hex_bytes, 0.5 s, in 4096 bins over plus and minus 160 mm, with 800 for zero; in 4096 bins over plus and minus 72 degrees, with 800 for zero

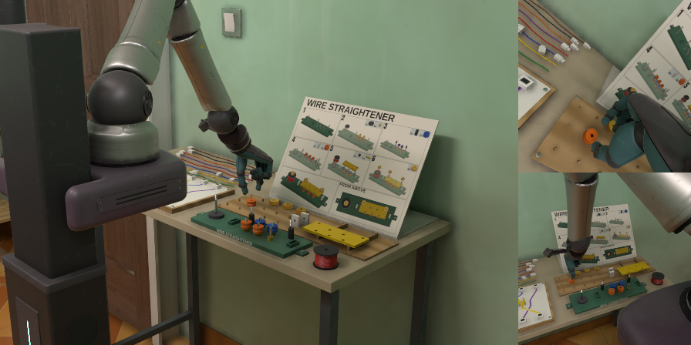R -18 582 1725, 0 100 -1, 70 1 71, 18, tips 15 23 124, 15 71 126, 7 43 74, -10 40 66, -22 39 59. Base. Camera 632, 0 30 95, 100 0 0

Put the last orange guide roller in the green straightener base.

8007FF82D7FD8097FFCDF800800800800800800800800800800800800800800800800800800
